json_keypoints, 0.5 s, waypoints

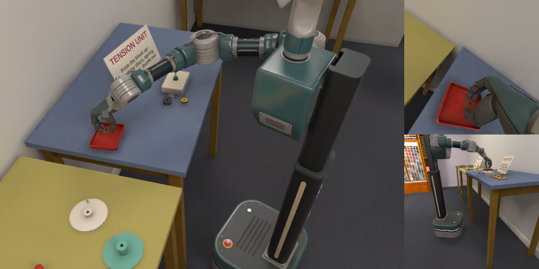R 570 297 930, -1 0 -100, 98 22 -1, 24, tips 15 26 124, 24 65 126, 6 67 125, -10 41 59, -22 41 54. Base. Camera -176 835 1798, 37 -59 -72, -84 -55 1
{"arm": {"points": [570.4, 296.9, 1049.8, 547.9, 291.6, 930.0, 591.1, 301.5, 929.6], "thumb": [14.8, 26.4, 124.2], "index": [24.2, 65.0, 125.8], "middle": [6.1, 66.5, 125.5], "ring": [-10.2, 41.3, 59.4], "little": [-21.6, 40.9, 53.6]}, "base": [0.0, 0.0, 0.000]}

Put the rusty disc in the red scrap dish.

{"arm": {"points": [569.8, 295.5, 1046.2, 554.8, 292.1, 926.3, 583.9, 298.7, 926.2], "thumb": [15.0, 33.2, 122.7], "index": [23.0, 61.3, 125.0], "middle": [6.1, 63.5, 124.6], "ring": [-10.5, 41.4, 60.2], "little": [-21.2, 41.0, 53.4]}, "base": [-0.1, 0.1, 0.000]}
